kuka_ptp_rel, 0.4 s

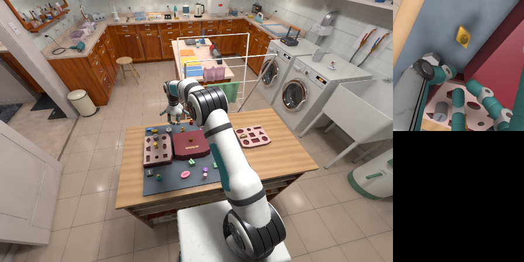R joints -14 51 67 0 62 -147, 715 171 146, 0 0 -100, -95 33 0, 22, tips 0 -18 146, 112 -36 130, 11 15 147, -12 16 146, -113 -37 129. Torso joints 756. Base. Camera 20 173 839, 64 -13 -76, -19 -98 0

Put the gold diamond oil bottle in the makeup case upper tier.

PTP_REL {A1 2.29, A2 0.55, A3 -0.89, A4 -0.27, A5 0.54, A6 -3.90}
GRIP(22.0)
SET_ring({ring_x 1.5, ring_y -0.9, ring_z -0.1})
